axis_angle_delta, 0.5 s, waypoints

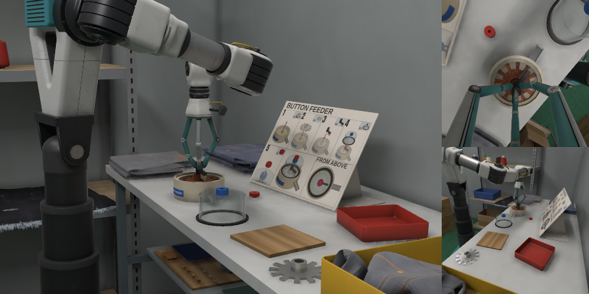R 488 147 96, 0 0 -100, -99 15 0, 15, tips 0 -12 198, 13 8 199, -13 7 199. Base. Camera -540 -1317 467, 59 79 -17, 80 -60 0

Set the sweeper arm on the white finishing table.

position: 0.2 -0.7 8.6; rotation: -0.36 -0.09 0.93 1.6; gripper: 0.0; thumb: 0.0 1.4 -0.5; index: -2.1 -1.2 -0.9; middle: 2.1 -0.9 -0.8
